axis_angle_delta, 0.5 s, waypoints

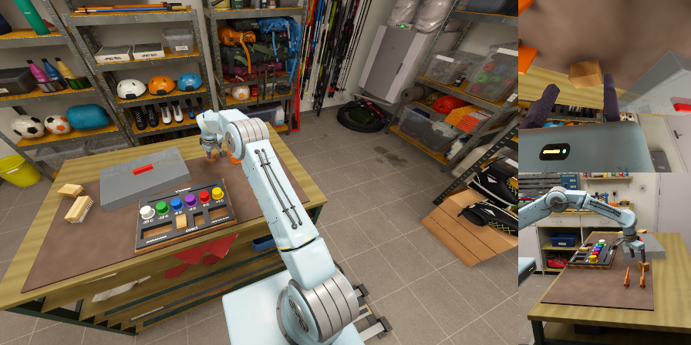R 754 136 82, 15 13 -98, -66 75 0, 72. Base. Camera 16 157 672, 66 -24 -71, -35 -94 0

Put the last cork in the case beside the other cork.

position: 0.7 -0.3 -0.5; rotation: -0.02 -0.36 -0.93 1.1
base: 0.0 0.0 0.0
